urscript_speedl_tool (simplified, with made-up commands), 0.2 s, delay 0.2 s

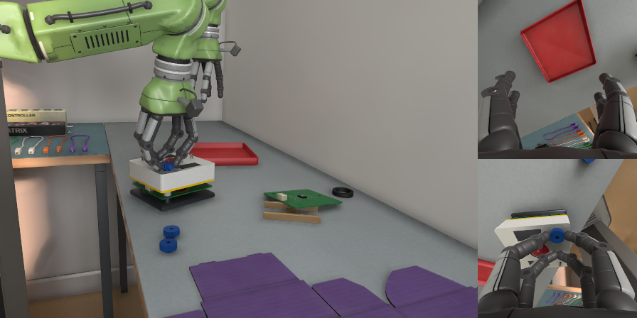R -131 179 652, -14 98 16, -75 -1 -66, 19, tips 19 -17 146, 18 17 146, -18 5 145, -18 -6 146. L -85 100 1041, 0 100 0, -24 0 -97, 126, tips 18 74 147, 18 -74 147, -18 -74 147, -18 74 147. Base. Camera 270, 1 26 97, 100 -4 0

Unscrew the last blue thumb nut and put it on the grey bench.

right: speedl(in_tool([0.006, 0.035, -0.002, -0.46, 0.00, -2.16]), a=5)
right: rq_move(248)
right: set_thumb([0.000, 0.000, 0.000])
right: set_index([0.000, 0.000, 0.000])
right: set_middle([0.000, 0.000, 0.000])
right: set_ring([0.000, 0.000, 0.000])
left: speedl(in_tool([0.000, 0.000, 0.000, 0.00, 0.00, 0.00]), a=5)
left: rq_move(0)
left: set_thumb([0.000, 0.000, 0.000])
left: set_index([0.000, 0.000, 0.000])
left: set_middle([0.000, 0.000, 0.000])
left: set_ring([0.000, 0.000, 0.000])
set_base([0.000, 0.000, 0.00])
